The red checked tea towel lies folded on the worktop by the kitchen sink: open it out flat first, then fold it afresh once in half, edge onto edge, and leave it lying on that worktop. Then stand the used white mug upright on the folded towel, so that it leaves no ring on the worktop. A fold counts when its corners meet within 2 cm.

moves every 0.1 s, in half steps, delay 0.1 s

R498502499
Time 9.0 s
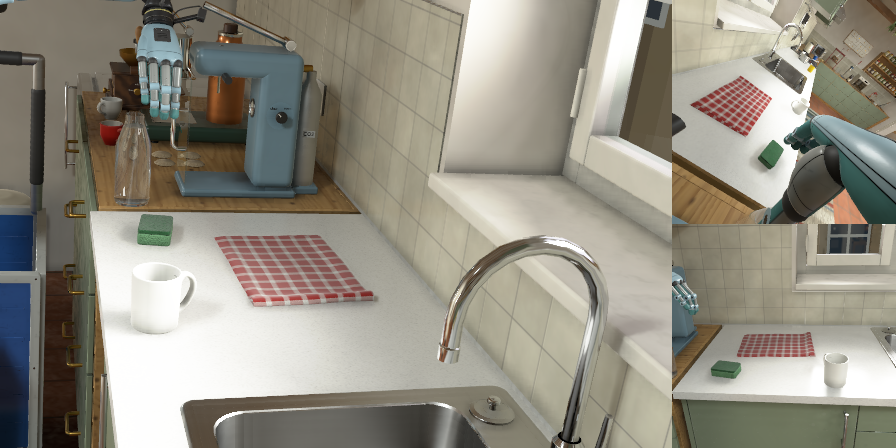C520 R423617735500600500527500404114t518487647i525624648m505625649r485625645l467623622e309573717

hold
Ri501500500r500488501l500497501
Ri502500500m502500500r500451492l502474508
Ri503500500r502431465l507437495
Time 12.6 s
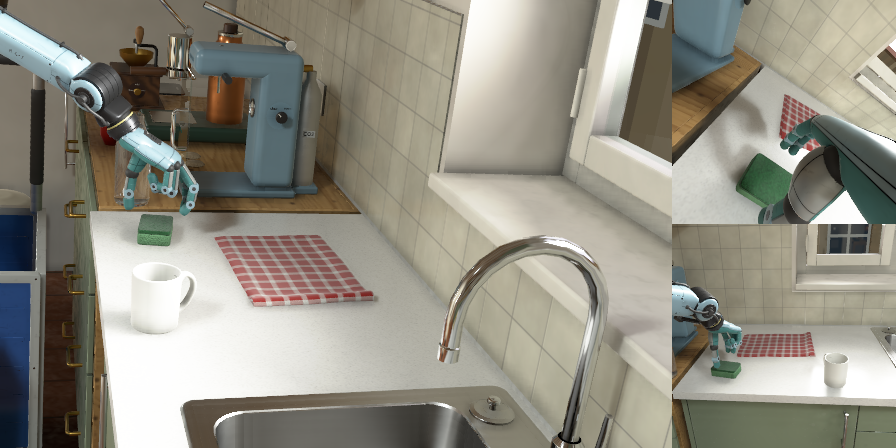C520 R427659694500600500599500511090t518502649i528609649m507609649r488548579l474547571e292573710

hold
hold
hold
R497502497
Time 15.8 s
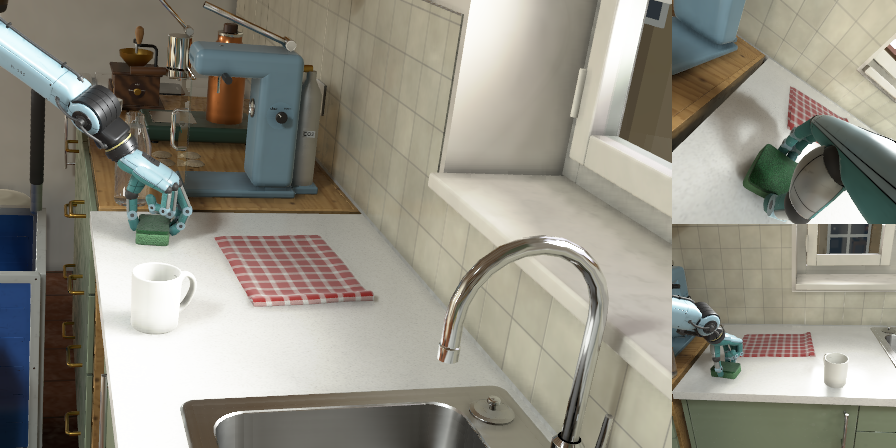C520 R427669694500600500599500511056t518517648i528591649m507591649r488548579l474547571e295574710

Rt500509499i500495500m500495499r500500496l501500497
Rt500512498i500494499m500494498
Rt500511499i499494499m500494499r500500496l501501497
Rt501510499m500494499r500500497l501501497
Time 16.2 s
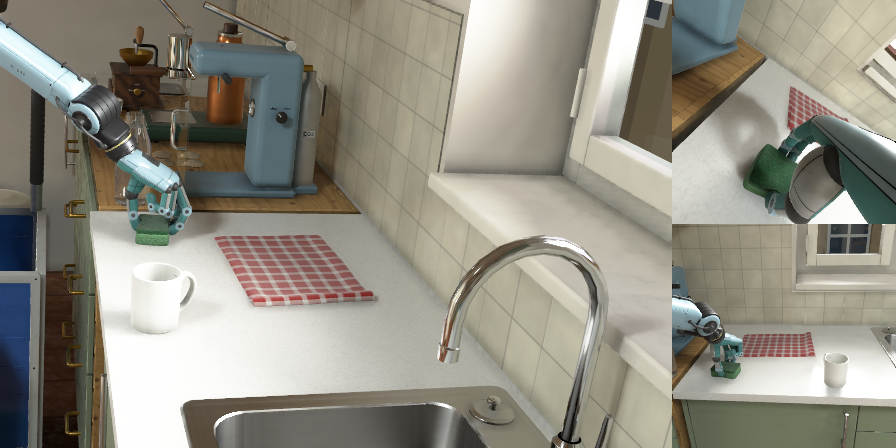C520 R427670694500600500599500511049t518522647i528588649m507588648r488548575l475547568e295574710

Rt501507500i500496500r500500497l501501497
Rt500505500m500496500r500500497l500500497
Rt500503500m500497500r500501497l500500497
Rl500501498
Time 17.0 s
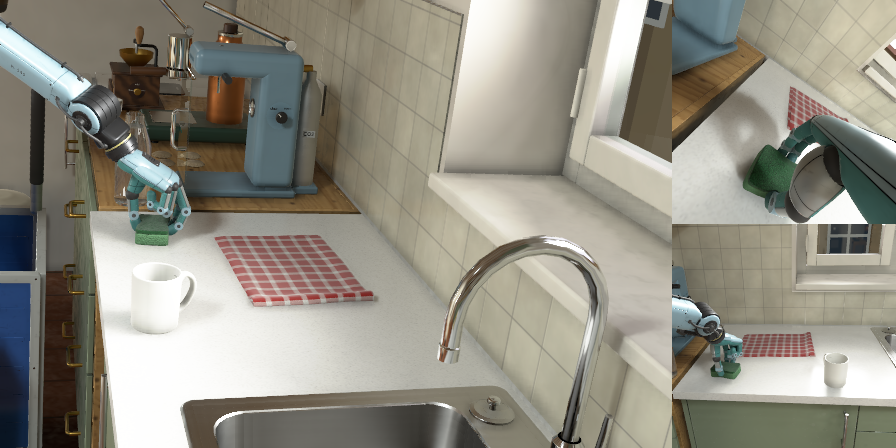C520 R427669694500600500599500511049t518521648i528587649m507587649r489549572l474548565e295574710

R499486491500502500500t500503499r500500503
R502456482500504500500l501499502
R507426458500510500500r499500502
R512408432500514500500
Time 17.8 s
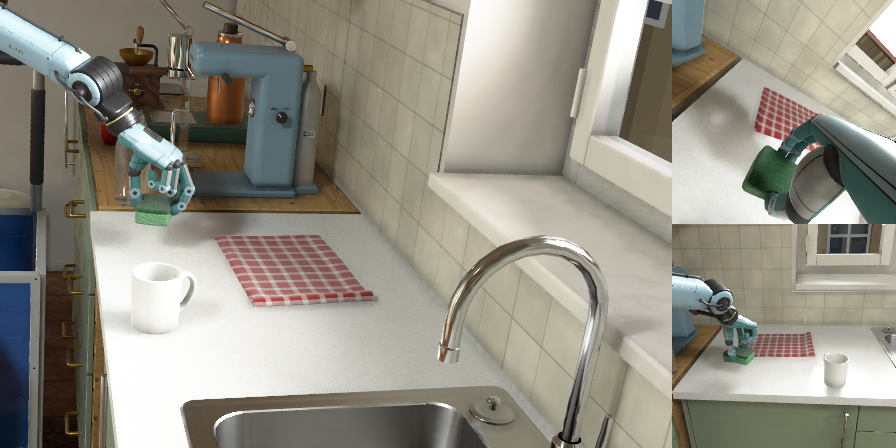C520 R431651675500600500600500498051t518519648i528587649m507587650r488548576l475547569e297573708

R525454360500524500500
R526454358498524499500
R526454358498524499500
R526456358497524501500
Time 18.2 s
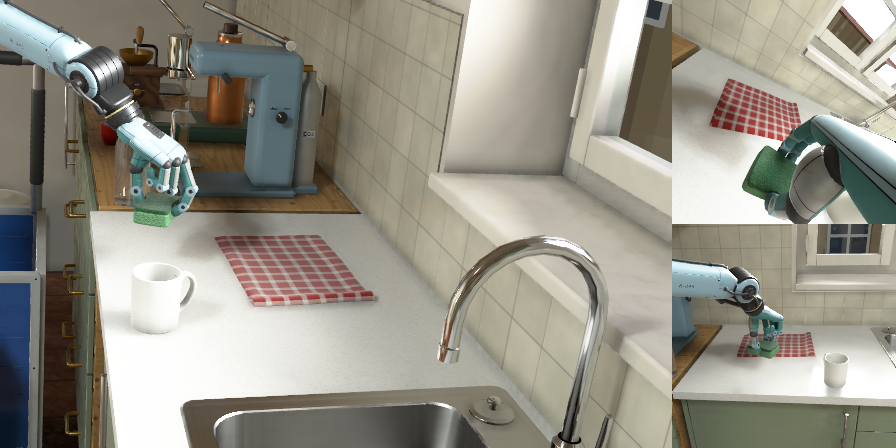C520 R435644655500600501599500486051t518519648i529587650m507587650r488548577l475547569e304573705

R527456361497524501500
R525458360498524499500
R526464358498524499500
R525474356498524499500
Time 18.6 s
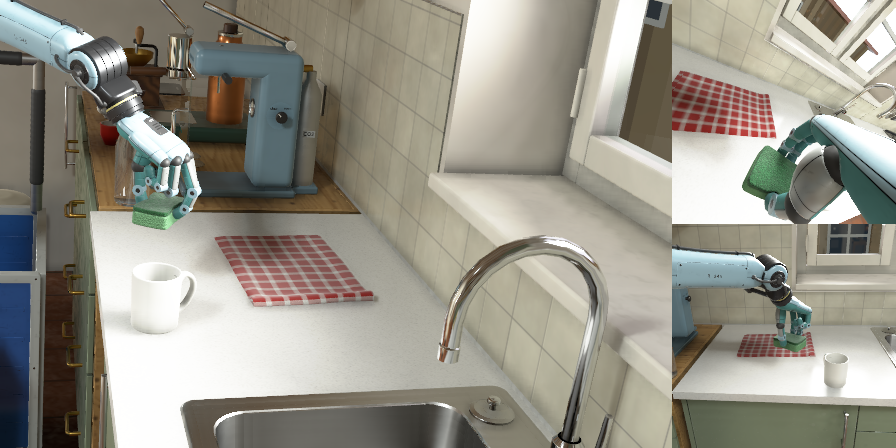C520 R440636630500600500596500471051t518519648i529587650m507587650r488548577l475547569e316576694

R523484353500524500500
R523494353498524499500
R522504351498524499500
R522508351498524499500
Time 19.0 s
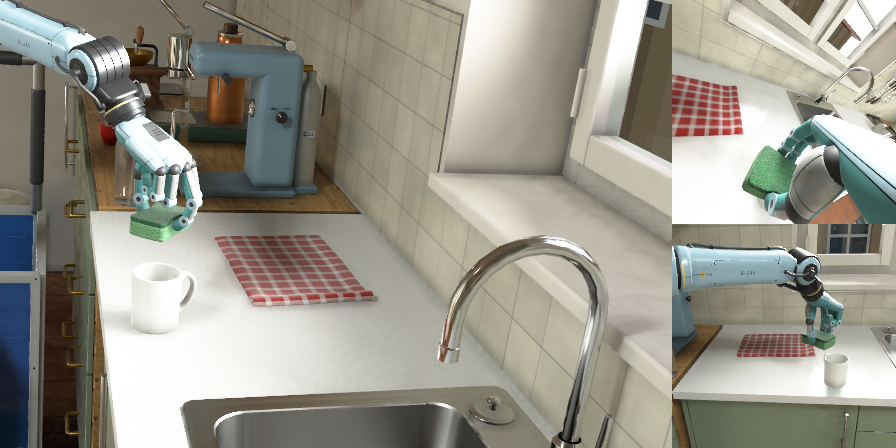C520 R445634606500600501591500459051t518519648i529587650m507587650r488548577l475547569e327580682

R522510353498524499500
R520510352498524499500
R521518354498524499500
R520530356498524499500
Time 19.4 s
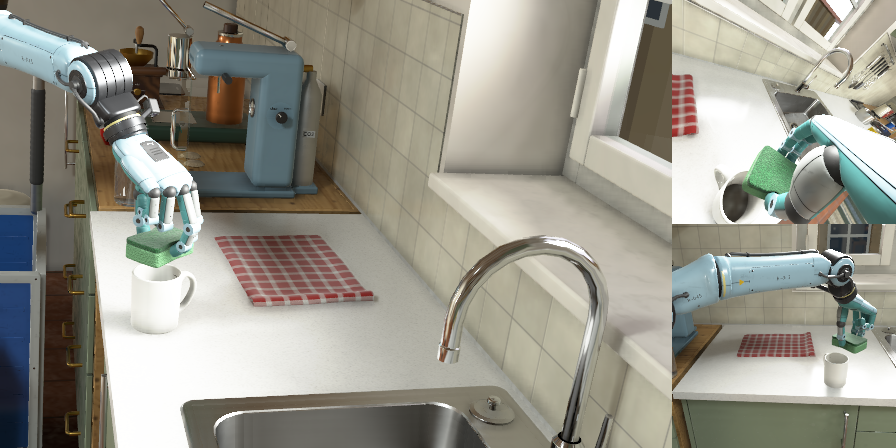C520 R448635582500600500585500447051t518519648i529587650m507587650r488548577l475547569e338589668

R520548363498524499500
R517568370498522499500
R516584378498520499500
R516594385498518499500
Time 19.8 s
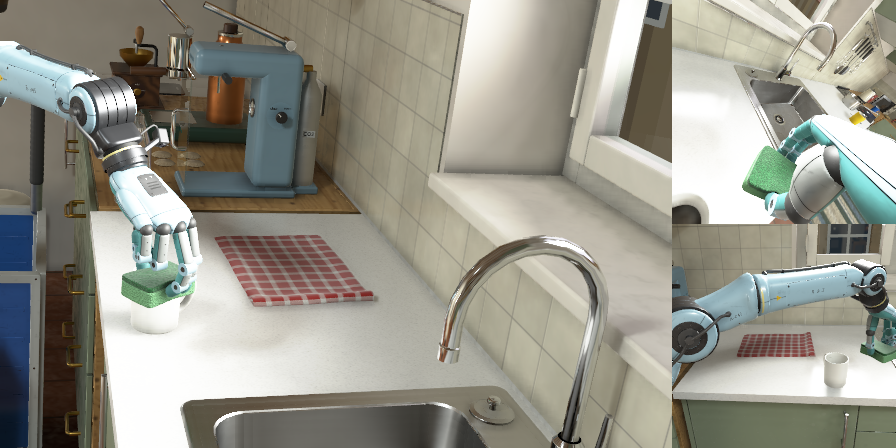C520 R451642563500600500578500438051t518519648i529587650m507587650r488548577l475547569e345597657

R514594397498516499500
R511592417500512500500
R509586441498508499500
R505582463
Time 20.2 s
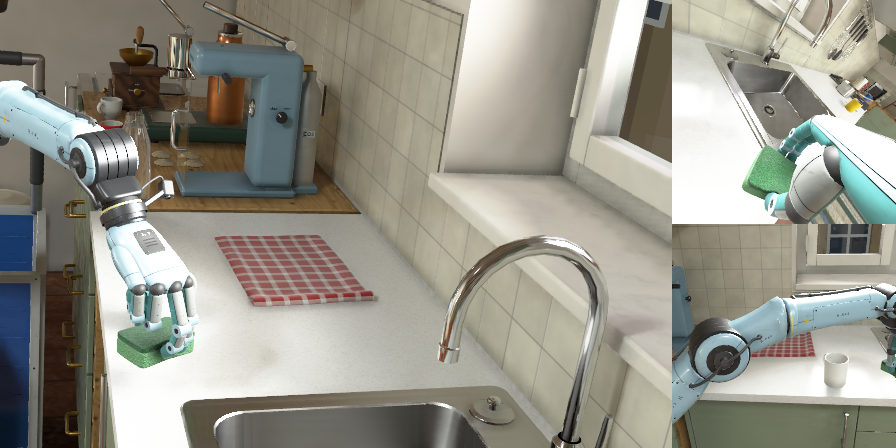C520 R454657547500600501573501431051t518519648i529587650m507587650r488548577l475547569e352610645

R502572477
R498556487
R498534495
R496518499
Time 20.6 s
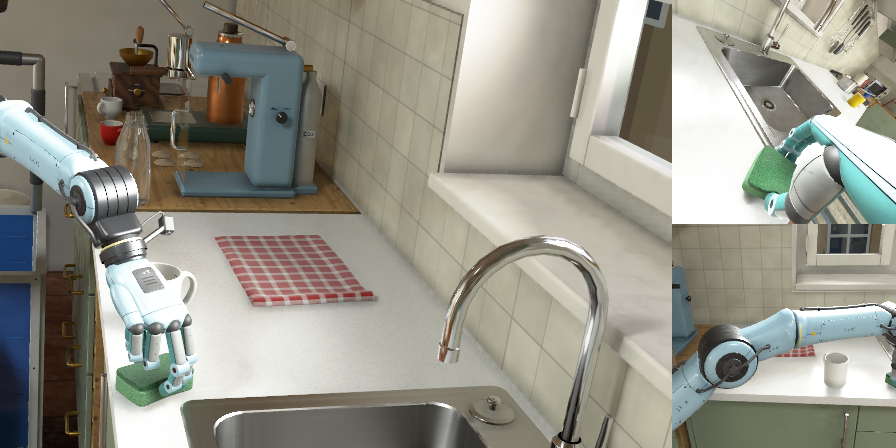C520 R455668543500600500572500430051t518519648i529587650m507587650r488548577l475547569e354614641

hold
hold
hold
hold
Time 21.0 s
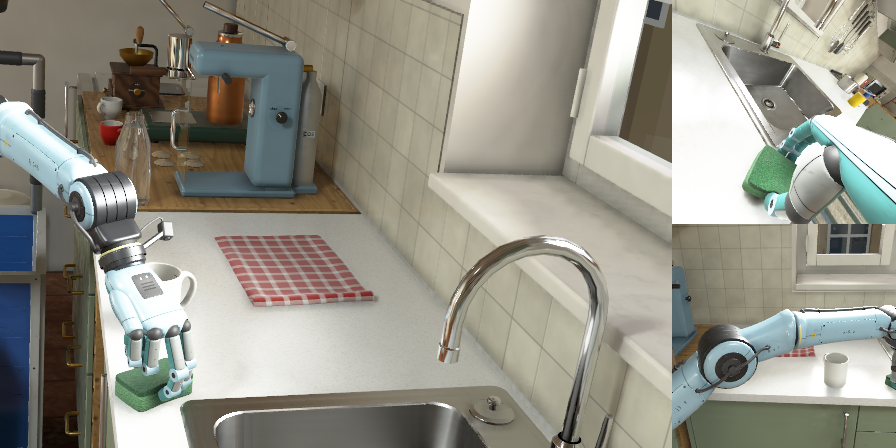C520 R455669543500600499572500430051t518519648i529587650m507587650r488548577l475547569e354614641

hold
hold
hold
R497502501
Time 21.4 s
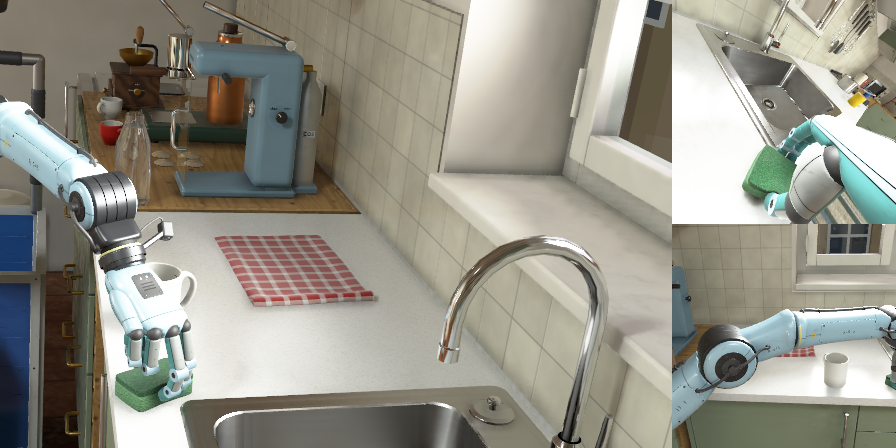C520 R455669543500600499572500430051t518519648i529587650m507587650r488548577l475547569e354614641

hold
hold
Rt500503500i499500500m500500499r500500501l500500501
Rt500497500i500507500m500507500
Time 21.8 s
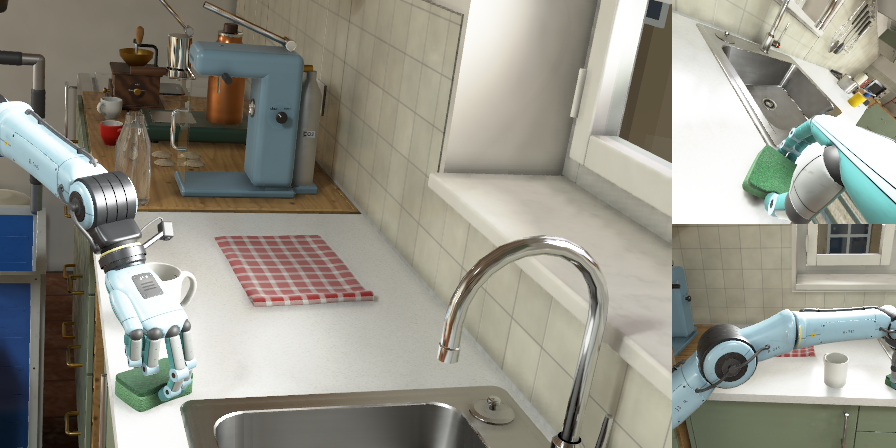C520 R455669543500600499572500430051t518519648i529588650m507587650r488548577l475547569e354613642

Rt500490500i500514500m500515500r500500502l500500501
Rt500489500i500514500m500515500
Ri500510499l501500501
Ri500504499
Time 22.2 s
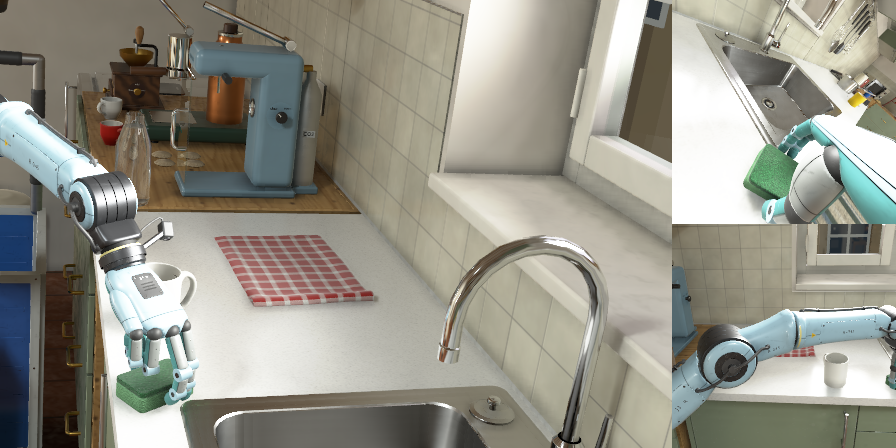C520 R455670543500600499572500430076t517509648i528602650m507603649r488548579l474547570e354613642

hold
hold
hold
hold
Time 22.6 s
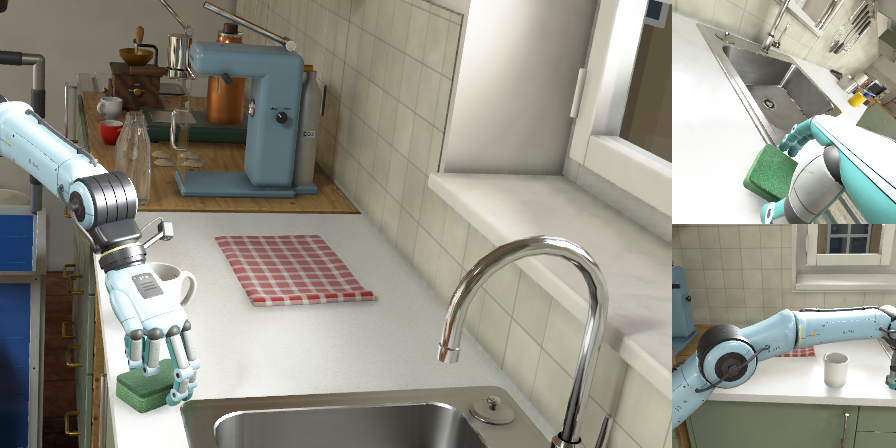C520 R455670543500600499572500430081t517506648i528605649m507605649r488548579l475547571e354613642

hold
hold
R498472506t501497500i500503500m500503500
R496440516t501494500i500507500m500507500
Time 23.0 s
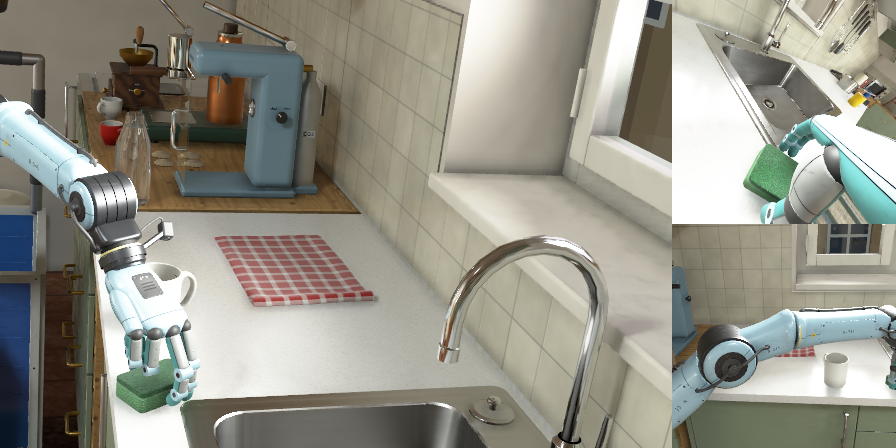C520 R455669543500600500572500430082t518506648i528605649m507606649r488548579l475547571e354613642

R494404534t500491500i500509500m500509500
R490390552500498500500t500491500i500509500m500509500
R485388571502496501500t500494500
R481394589500494500500
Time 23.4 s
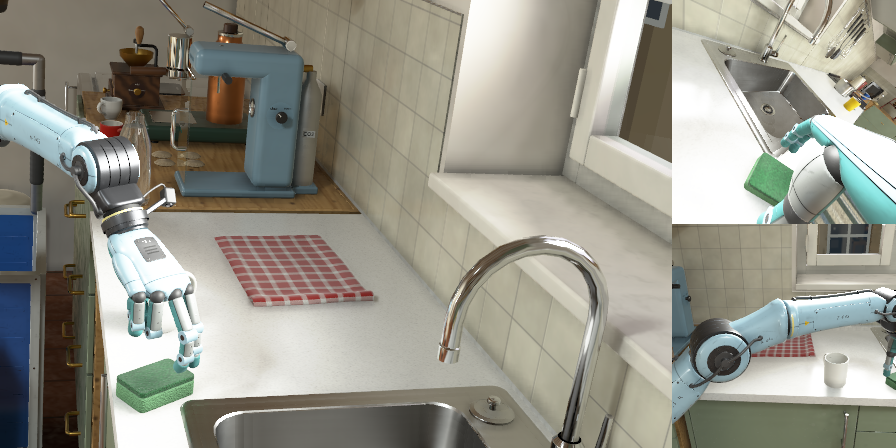C520 R454653550500600499572499431104t518495648i529617649m507616649r488548579l475547571e352608646

R478416607499494497500
R475438621496494494500
R471464632493494491500
R471486638491492488500
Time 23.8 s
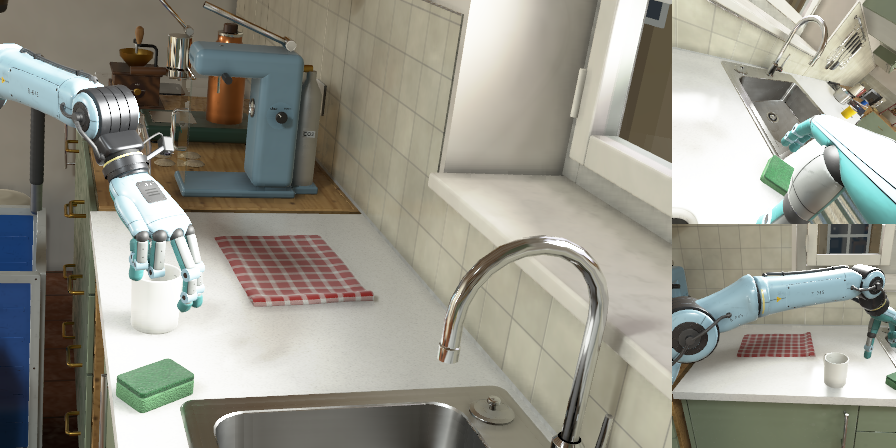C520 R451641568503600497574496433105t518494648i529617649m507617649r488548579l475547571e342594662

R468500640490492488500
R470508636490494488500
R473508616491496488500
R479506592495496492500
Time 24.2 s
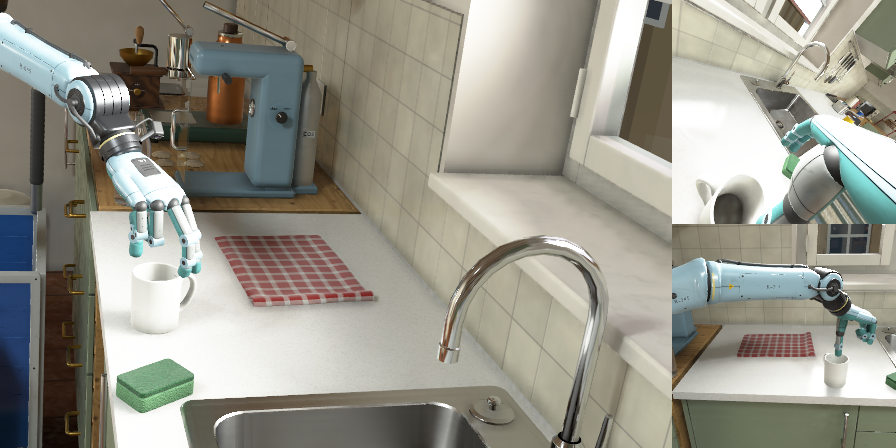C520 R447641588509599492576488436105t518494648i529617649m507617649r488548579l475547571e331584676

R487506555
R492502527
hold
hold
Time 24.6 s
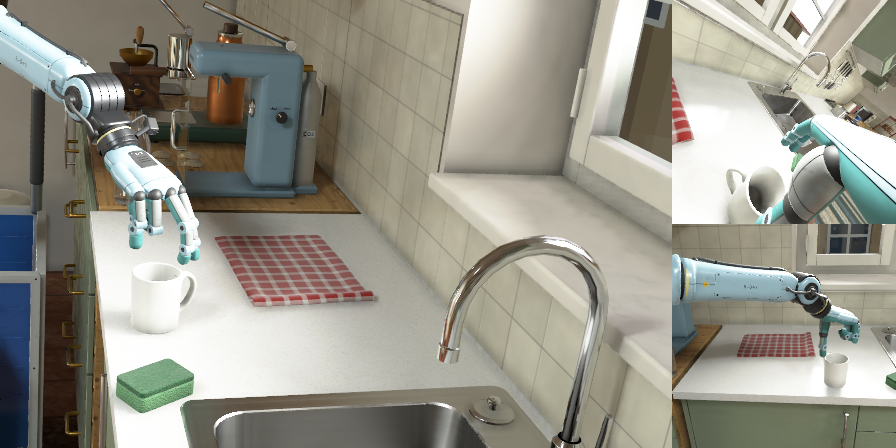C520 R445641597512599490577484438105t518494648i529617649m507617649r488548579l475547571e324580685

hold
hold
hold
hold
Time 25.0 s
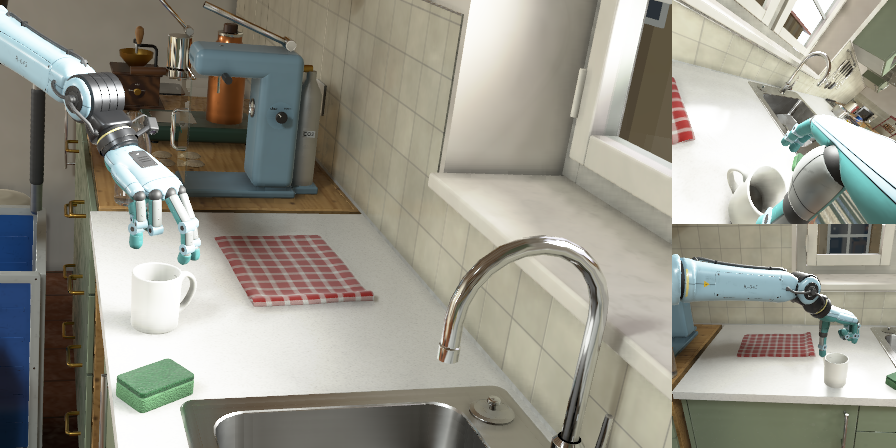C520 R445641597512599490577485438105t518494648i529617649m507617649r488548579l475547571e324580685

R497500497
hold
hold
R496526499
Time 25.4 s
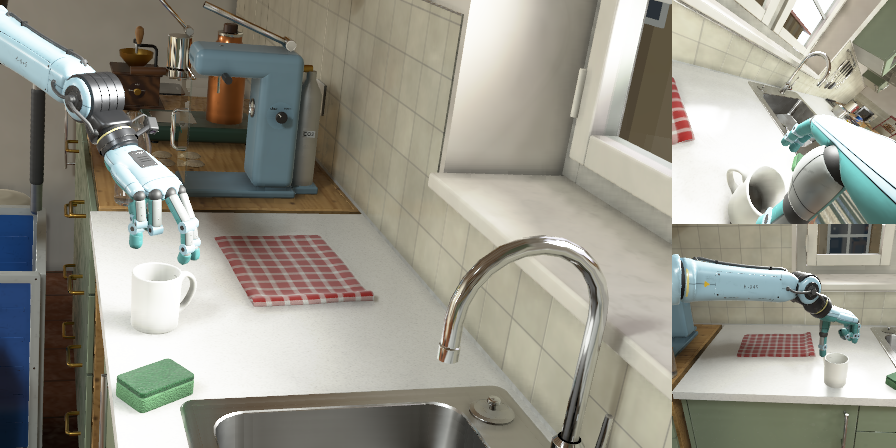C520 R445641597512599490577485438105t518494648i529617649m507617649r488548579l475547571e324580685

R494552498
R492576497
R492580499e520504490
R492576499
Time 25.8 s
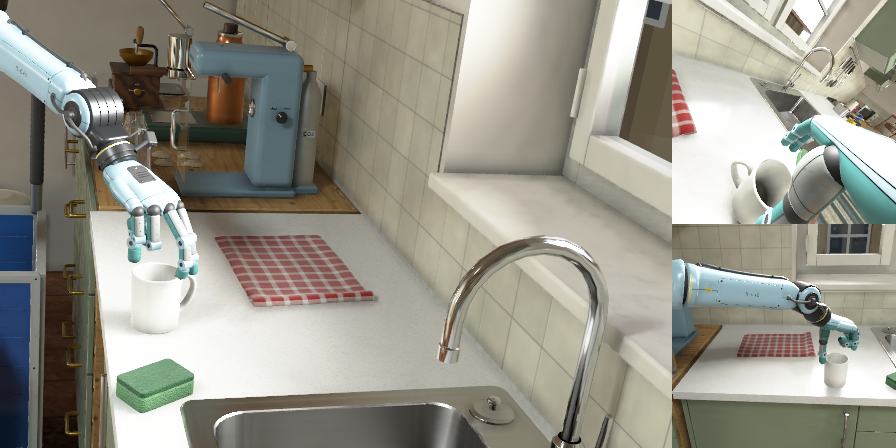C520 R445650597512599490577485438105t518494648i529617649m507617649r488548579l475547571e325580684

R492570499
R494548498
hold
R496508499
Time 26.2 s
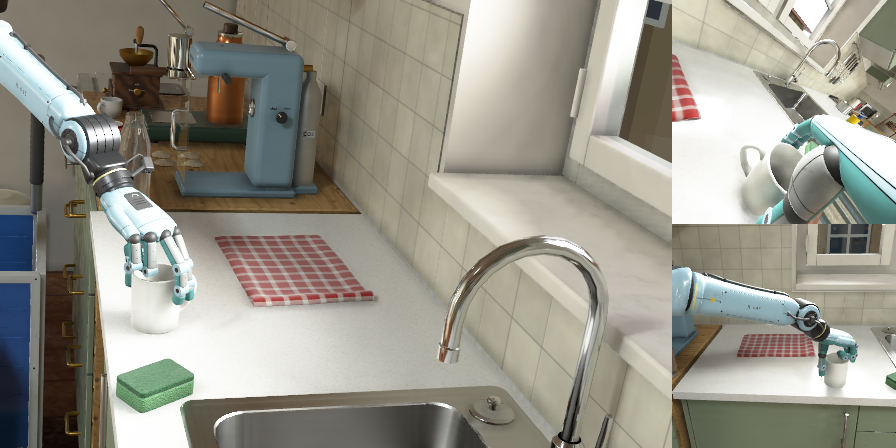C520 R444659597512599490577485438105t518494648i529617649m507617649r488548579l475547571e326580683

hold
hold
Rt500503500i500496500m500497500
Rt500507500i500492500m500494500
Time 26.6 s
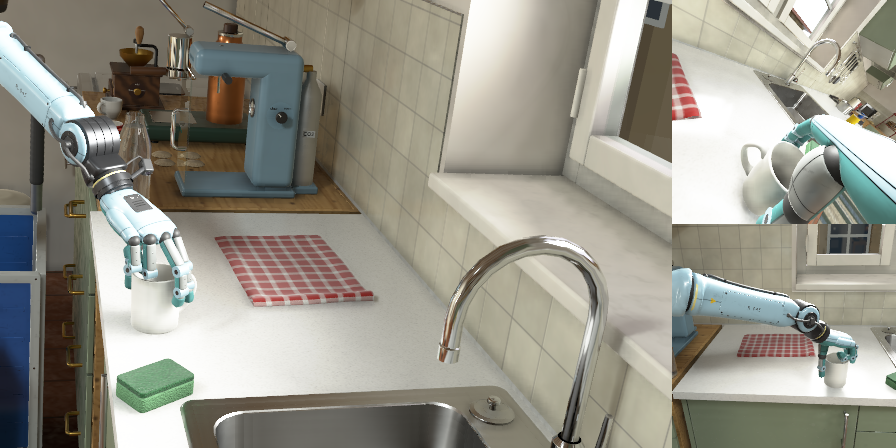C520 R444659597512599490577485438103t518495648i529616649m507616649r488548579l475547571e326580683

Rt500509500i500490500m500491500
Rt500510500i500490500m500490500
Rt500510500i500490500m500489500
Rt500511500i500490500m500489500
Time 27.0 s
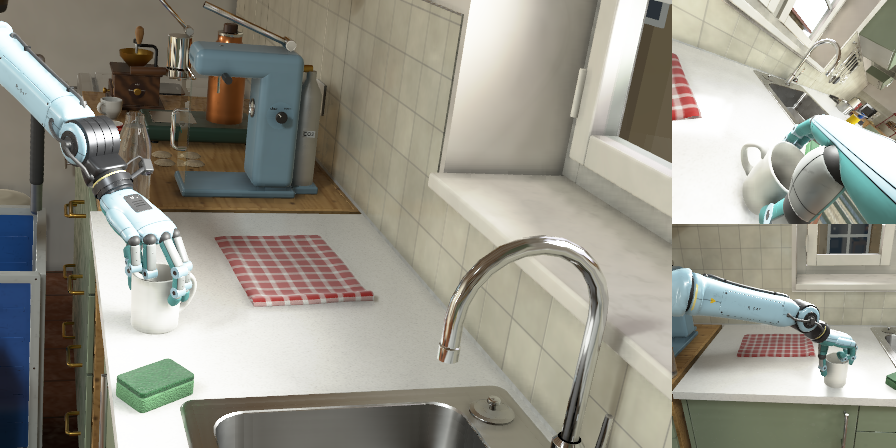C520 R444659597512599490577485438079t518507648i528602649m507604649r488548579l475547571e326580683

Rt500498500i500495500m500495500
Rt500499500i500499500m500500499
Rt500511500i499495500m500496499r500500498l500500498
Rt501524499i499491500m500491499r500500496l500500497
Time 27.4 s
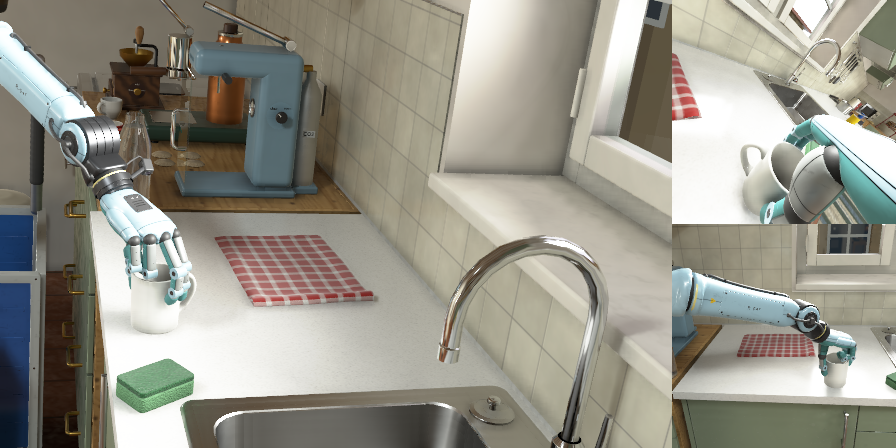C520 R444659597512599490577485438074t518508648i529599649m507600649r488548578l475547571e326580683

Rt502529497i499487499m500488498l501500497
Ri499486499m500487498r500500497l501501497
Rt502528496i498484498m500485497r500500497l501501497
Rr500500497l501501497
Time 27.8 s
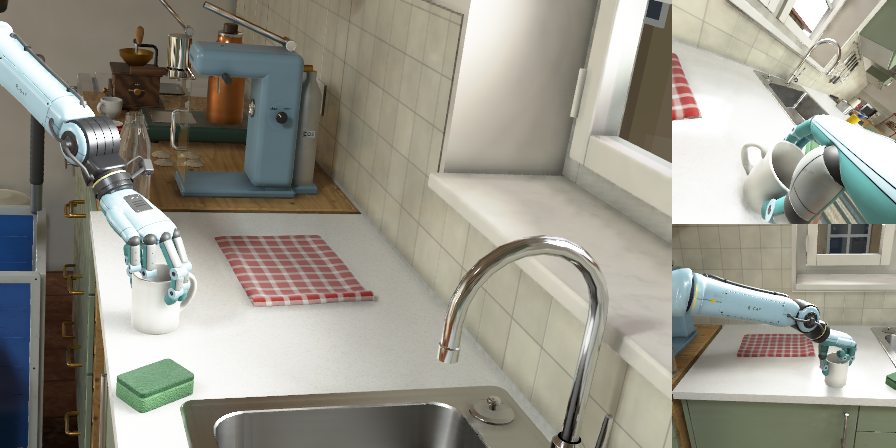C520 R444660597512599490577485438071t518511648i529599649m507600649r488548574l475547566e326580683

Rr500501497l500500497
Ri499485499m500486498r500501497l500500497
hold
Ri499486499r500501497l500501498
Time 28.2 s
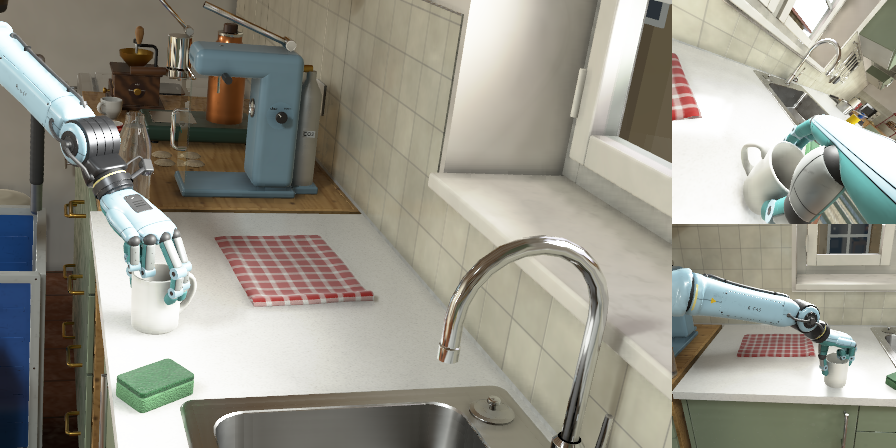C520 R444660597512599490577485438071t518510648i529599649m508599649r488549570l475548563e326580683

hold
hold
R509482486i498485499r499501498l500501499
R524466470
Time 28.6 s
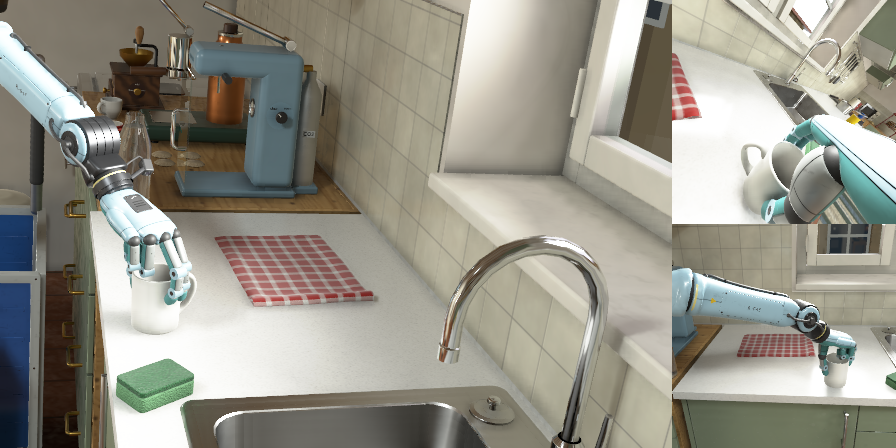C520 R444659596512599490577485438071t518510648i529599649m508599649r488550568l474549561e326581683

R547458447
R563466431
R577480417
R583490411
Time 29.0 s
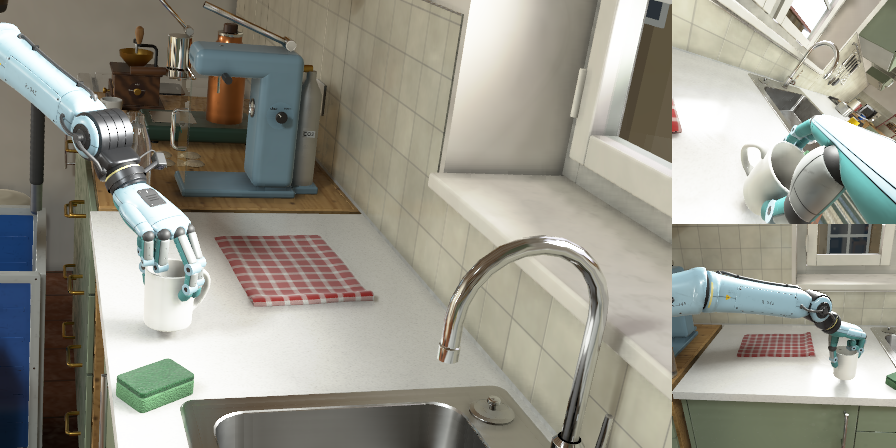C520 R454654587511599491577485438071t518510648i529599649m508599649r488550567l474549561e334585676

R587496408499500497500
R587500406
R587500406
R587500408
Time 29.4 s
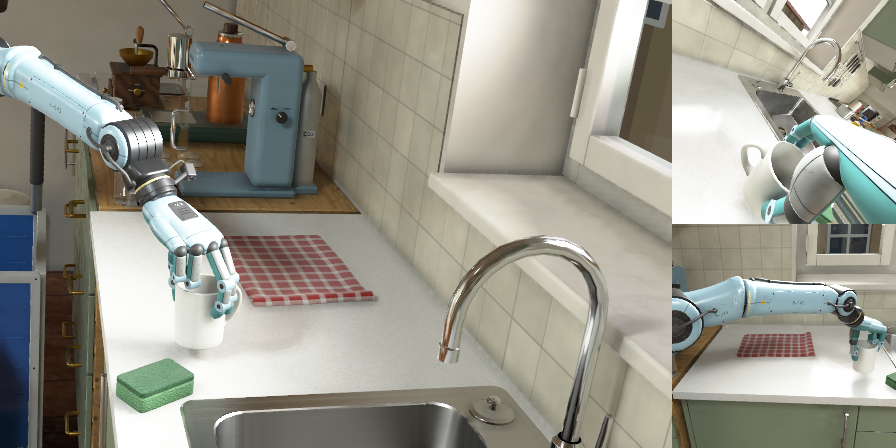C520 R466653574511599491577485438071t518510648i529599649m508599649r488550567l474549561e345593666

R579502416
R568508429
R547520447
R529530466
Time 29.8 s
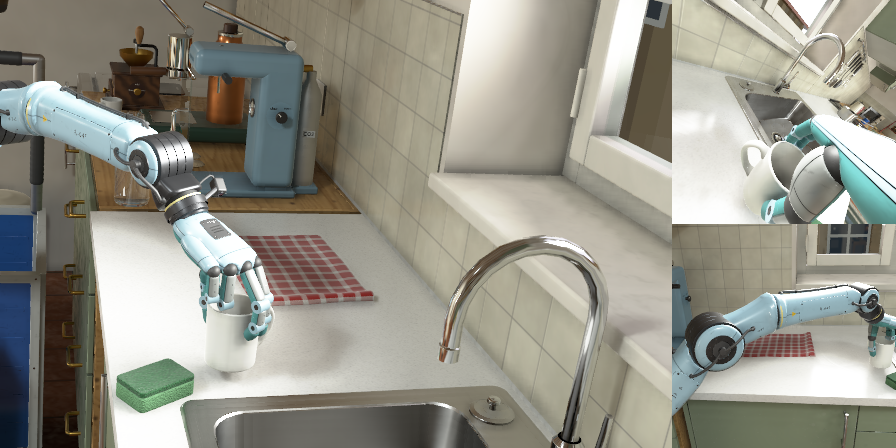C520 R480654559512599491577485438071t518510648i529599649m508599649r488550567l474549561e362613650

R513534481
R505528493
R499518497
hold
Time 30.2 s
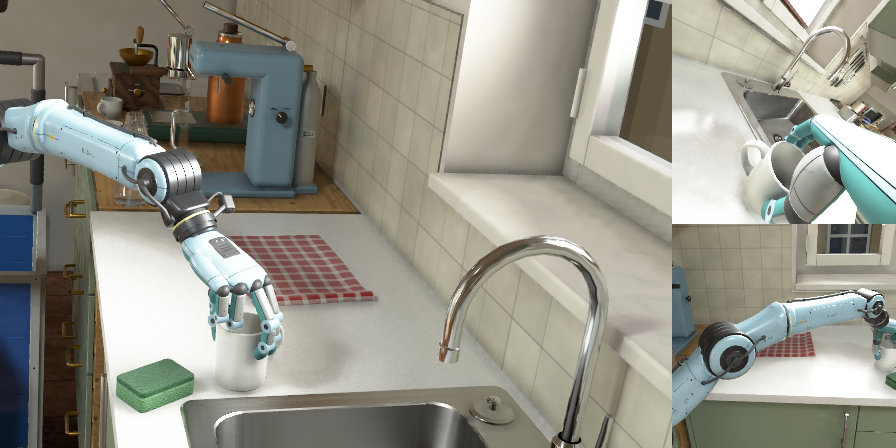C520 R483659557512599490577485438071t518510648i529599649m508599649r488550567l474549561e364616648

hold
hold
hold
hold
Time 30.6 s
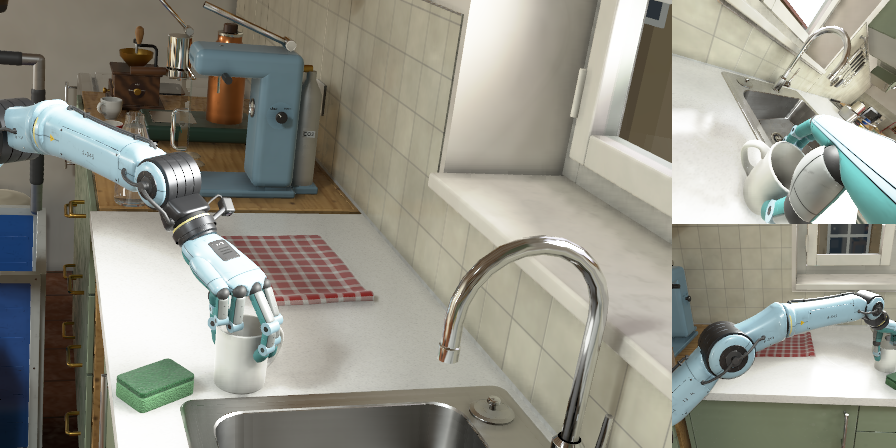C520 R483659557512599490577484438071t518510648i529599649m508599649r488550567l474549561e364616648

hold
R497500503
hold
hold
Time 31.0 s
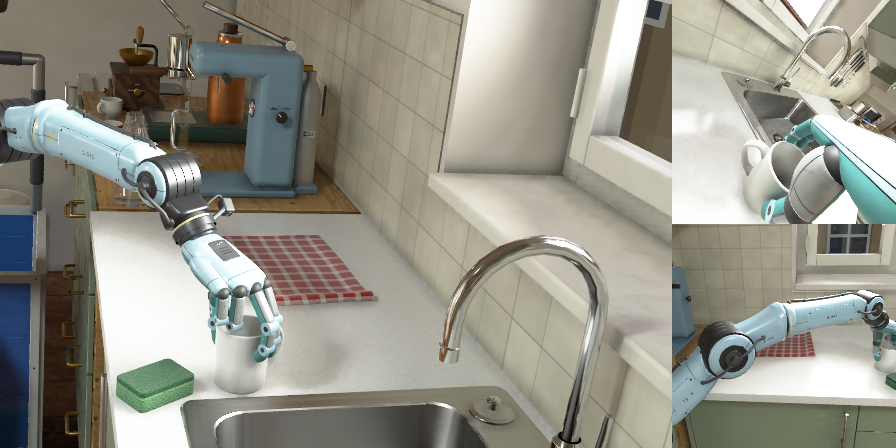C520 R483659557512599490577484438071t518510648i529599649m508599649r488550567l474549561e364616649

hold
hold
R496502499t501514499i499493499m500493499
Rt499500500i500499500m500499500
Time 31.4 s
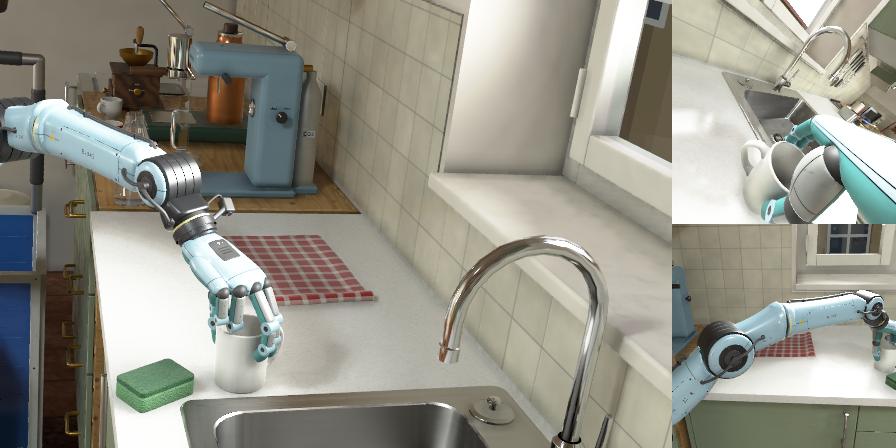C520 R483659557512599490577484438072t518509648i529599649m508599649r488550567l474549561e364616649

Rt500499500i500501500m500501500
hold
Ri500501500m500501500
Rt500499500i500501500m500501500
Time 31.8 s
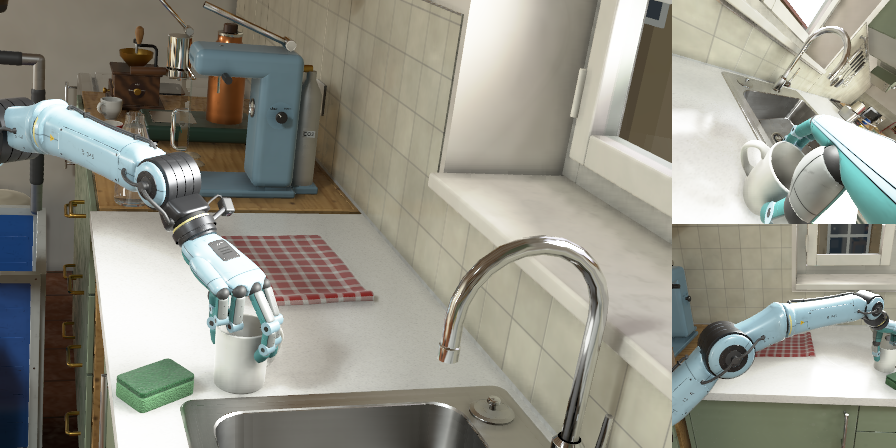C520 R482660557512599490577484438076t518507648i529600649m508601649r488550567l474549561e364616648

Rt500496500i500505500m500505500r500500501
Rt500493500i499510500m500510500r500497503l500499502
Rt500491500i499511500m500511500r500498507l501498506
Rt500495500m500507500r500499505l501498504
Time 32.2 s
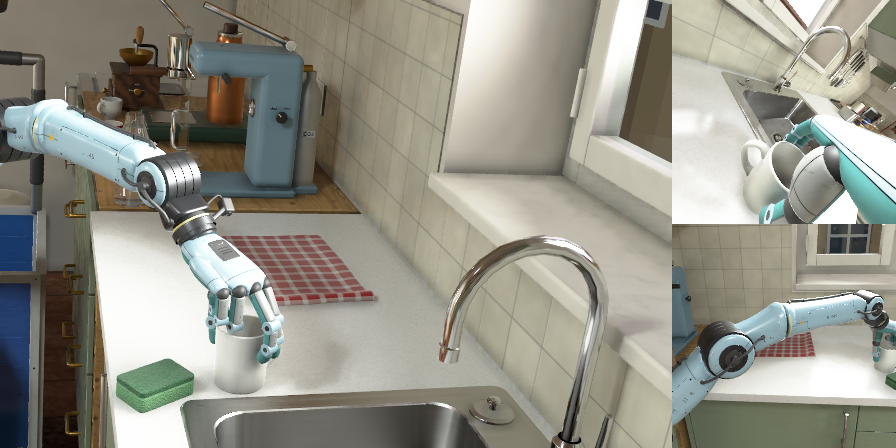C520 R482660557512599490577484438093t518500648i528610649m508610649r488548571l474548563e364616648

Ri500502500r500500503l501497504
Rr500500502l501498503
Rr500500502l501499503
Rr500500502
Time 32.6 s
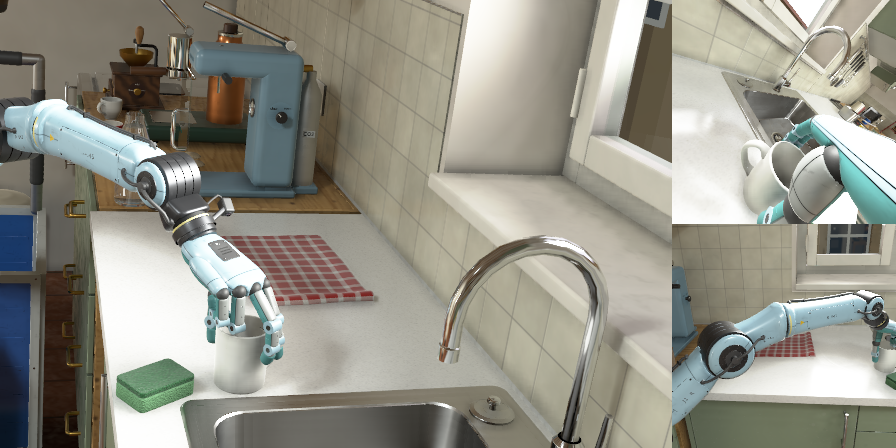C520 R482660557512599490577484438097t518498648i528613649m508613649r488548575l475545568e364616648

Rr500500502l500500502
Rr500500502
Rr500500502l500501501
Rr500500502l500501501
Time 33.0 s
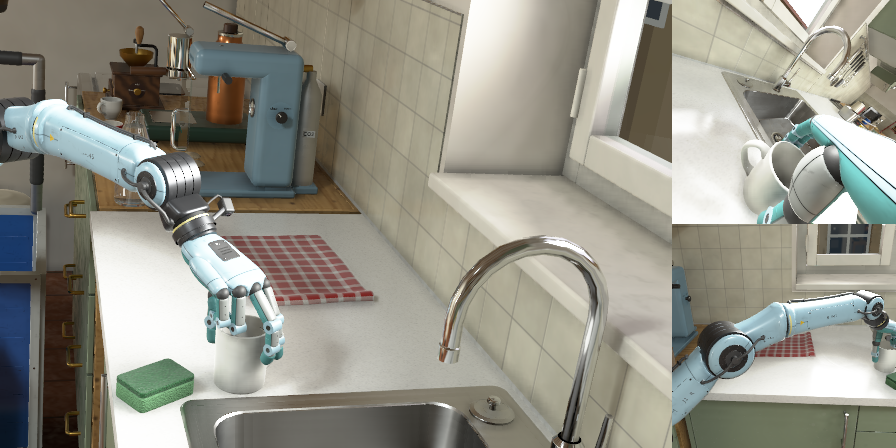C520 R482660557512599490577484438097t518498648i528613649m508613649r488548577l474546570e364616648

hold
hold
R495472502497500497500
R494444504494500494500
